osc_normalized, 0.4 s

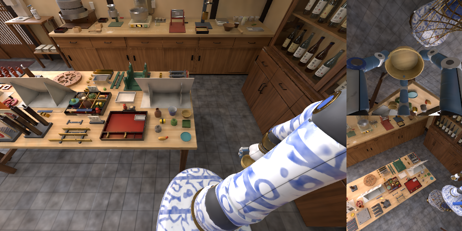R 248 -232 169, 0 0 -100, -18 98 0, 65, tips 0 -40 147, 36 20 146, -36 20 146. Base. Camera 16 148 825, 63 -2 -77, -3 -100 0

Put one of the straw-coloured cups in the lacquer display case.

[0.000, 0.000, 0.000, 0.000, 0.000, 0.000, 0.29, 0.000, 0.000, 0.000, 0.000, 0.000, 0.000, 0.000, 0.000, 0.000, 0.154, 0.379, -0.006]
